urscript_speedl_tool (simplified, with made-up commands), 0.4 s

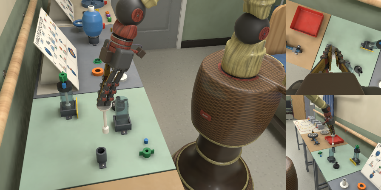R -106 509 638, -29 93 -20, -57 0 82, 11. Camera 759, 2 61 79, 100 -4 0

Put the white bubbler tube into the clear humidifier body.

speedl(in_tool([-0.140, 0.137, -0.153, 0.01, -0.01, -0.02]), a=5)
rq_move(255)
